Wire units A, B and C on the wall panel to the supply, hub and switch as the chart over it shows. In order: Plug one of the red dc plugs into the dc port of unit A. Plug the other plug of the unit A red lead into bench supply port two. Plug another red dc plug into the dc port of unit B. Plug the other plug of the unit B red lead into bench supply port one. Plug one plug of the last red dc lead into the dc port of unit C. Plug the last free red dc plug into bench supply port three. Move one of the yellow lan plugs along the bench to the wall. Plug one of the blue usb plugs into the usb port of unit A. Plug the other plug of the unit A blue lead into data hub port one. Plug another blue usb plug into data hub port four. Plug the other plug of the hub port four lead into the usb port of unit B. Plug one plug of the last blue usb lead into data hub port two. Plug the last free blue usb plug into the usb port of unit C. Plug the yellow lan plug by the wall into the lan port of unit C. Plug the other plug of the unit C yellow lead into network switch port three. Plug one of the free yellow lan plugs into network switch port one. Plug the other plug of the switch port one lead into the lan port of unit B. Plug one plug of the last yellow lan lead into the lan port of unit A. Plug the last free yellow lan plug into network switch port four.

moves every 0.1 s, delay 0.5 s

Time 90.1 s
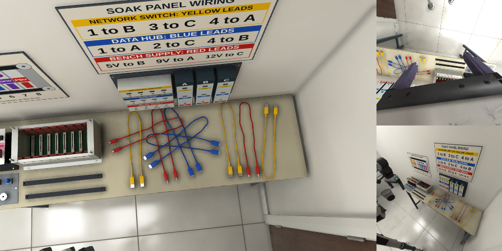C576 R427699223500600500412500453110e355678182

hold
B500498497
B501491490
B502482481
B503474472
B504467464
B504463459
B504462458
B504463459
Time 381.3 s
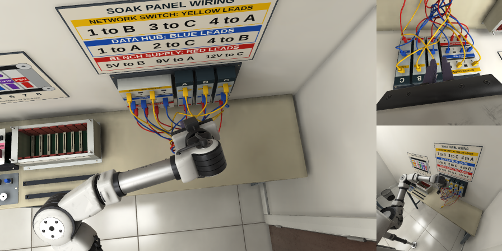C576 R494723309478582552408501460014e422691249

R496563494495481493500e491533507
R496562498497484494500
R497555500498488495500
R498545501499492496500
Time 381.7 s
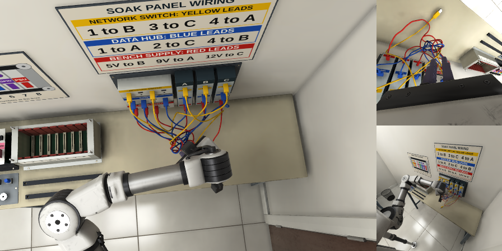C576 R492742293470591527434500425014e423695251

R498530501499495497500
R498518501
R499507501
hold
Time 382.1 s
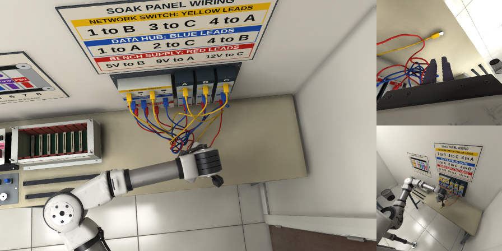C576 R491768290473595513458500409014e420707254

hold
R499509501
R498517501500501501500
R498521501
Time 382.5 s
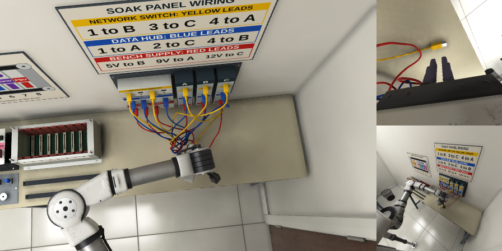C576 R490782290476597509465500406014e419715254

R500517501
R502511499
R504505499
R505500498
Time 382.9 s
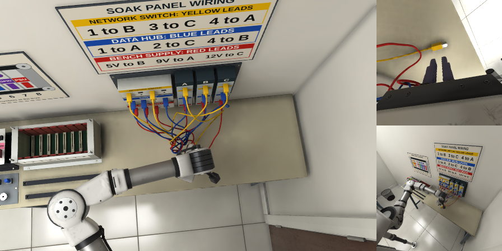C576 R489783291476597509465500406014e419715255

R506497498
R506496498
R507497498
R506498498
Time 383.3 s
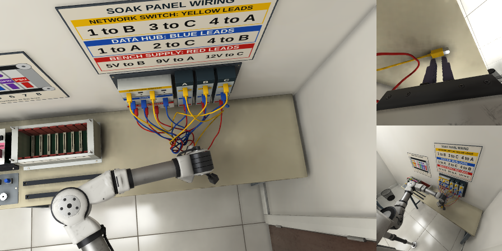C576 R489791291475597509465500406014e419719256

R505498499
R503499499
hold
hold
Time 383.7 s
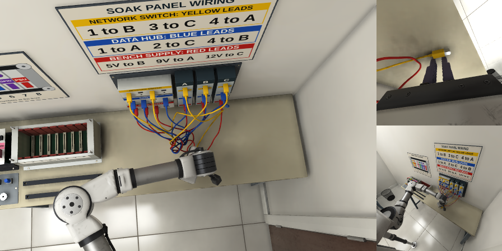C576 R492790290475597509464500407014e421718256

hold
R500494500501494503500
R500488500502488507528
R502487499503481512500e528480512
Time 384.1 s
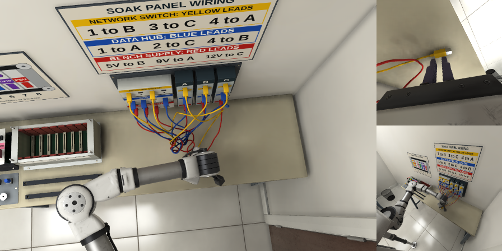C576 R494789289475596509465500406014e422718257

R502490497503475516500e541473515
R503494496501471519500e550471515
R503496496499469519500e551481514
R503497496497469519500e550487511
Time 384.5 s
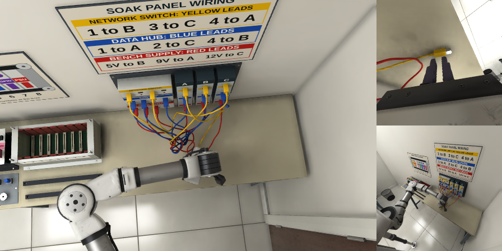C576 R494788289472596509470500405014e423717258

R503497495496470519500e547493509
R503497496495474516500e539497506
R503498497495480511500e526504505
R501499499497489506500
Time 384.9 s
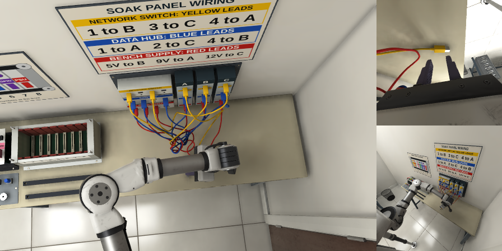C576 R495784288449586497506499400039e439708263

hold
hold
R499506501
R499512502
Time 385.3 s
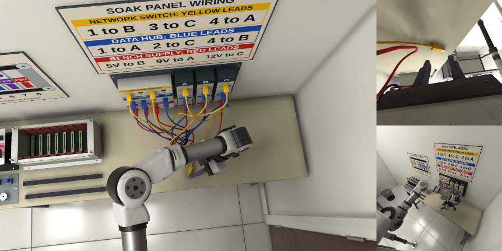C576 R496783287437571468545500411042e458704267

R499517502
R499518502
R500515501
R500510500
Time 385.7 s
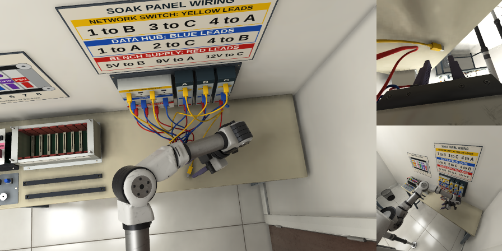C576 R496783286437568463551501414042e461706268

R500505500
hold
hold
hold
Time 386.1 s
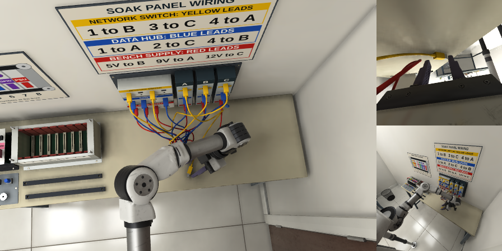C576 R495790287437568463551501414042e461709269

R500500500500500500460
R500500500500500500460
R500500500500500500460
R500500500500500500463
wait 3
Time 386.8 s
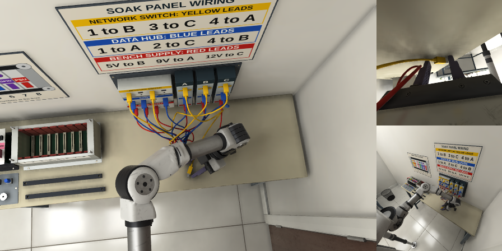C576 R496791287437568463550500414042e462711269

hold
hold
hold
hold
